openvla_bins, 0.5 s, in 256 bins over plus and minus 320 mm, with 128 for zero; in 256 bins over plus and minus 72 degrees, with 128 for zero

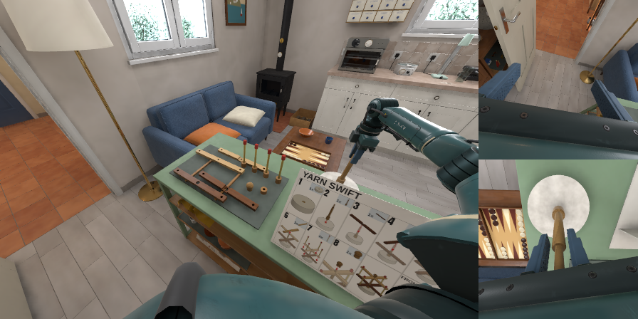R 465 -6 650, 1 77 64, -34 60 -72, 28. L -494 28 72, -74 9 67, 52 -55 65, 110. Base. Head -16 40. Camera 623, 0 -77 -64

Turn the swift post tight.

128 128 128 127 50 64 65 128 128 128 128 128 128 255 128 128 128 128 128
